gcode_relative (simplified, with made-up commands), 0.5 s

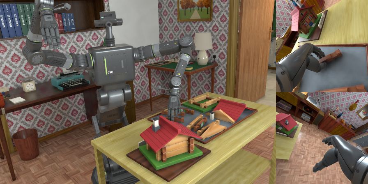R 433 -374 1338, 0 0 -100, 100 0 0, 96, tips 15 -12 123, 21 106 124, 4 106 125, -13 107 122, -28 104 102. L 434 219 829, 0 -1 -100, -83 56 0, 13, tips 15 -31 124, 24 -59 125, 7 -60 125, -10 -40 64, -22 -40 57. Base. Camera 1613 -444 1445, -89 34 -31, 38 92 -7

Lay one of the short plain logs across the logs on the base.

T2 G91 G1 X-12.6 Y31.6 Z53.7 A0.0 B0.0 C-5.5 S0.1
T2 M100 (index) -0.5 1.3 -0.7
T2 M100 (middle) -0.4 1.0 -0.4
T2 M100 (ring) 0.1 0.0 -4.0
T2 M100 (little) 0.5 -1.1 -2.2
